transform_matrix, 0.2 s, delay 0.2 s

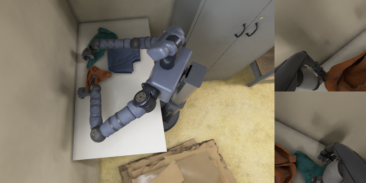R 709 15 852, -2 5 -100, 93 37 0, 45, tips 15 17 124, 21 77 125, 4 77 125, -13 77 122, -27 79 109. L 556 298 877, 18 3 -98, -89 -43 -18, 0, tips 19 -38 124, 21 -52 126, 8 -52 126, -12 -47 122, -28 -49 109. Base. Camera -16 444 2025, 17 -28 -94, -89 -46 -2
right matrix: -0.369 0.929 -0.017 0.709 0.928 0.370 0.049 0.015 0.051 0.002 -0.999 0.852; gripper: 0.045; thumb: 0.015 0.017 0.124; index: 0.021 0.077 0.125; middle: 0.004 0.077 0.125; ring: -0.013 0.077 0.122; little: -0.027 0.079 0.109
left matrix: 0.426 -0.886 0.183 0.556 -0.903 -0.428 0.029 0.298 0.053 -0.178 -0.983 0.877; gripper: 0.000; thumb: 0.019 -0.038 0.124; index: 0.021 -0.052 0.126; middle: 0.008 -0.052 0.126; ring: -0.012 -0.047 0.122; little: -0.028 -0.049 0.109
base: 0.000 0.000 0.000

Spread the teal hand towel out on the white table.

right matrix: -0.370 0.929 -0.015 0.703 0.928 0.370 0.048 0.038 0.050 0.003 -0.999 0.836; ring: -0.013 0.077 0.121
left matrix: 0.426 -0.886 0.183 0.556 -0.903 -0.428 0.029 0.299 0.053 -0.177 -0.983 0.877; thumb: 0.022 -0.081 0.098; index: 0.018 -0.024 0.112; middle: 0.005 -0.038 0.118; little: -0.028 -0.050 0.109
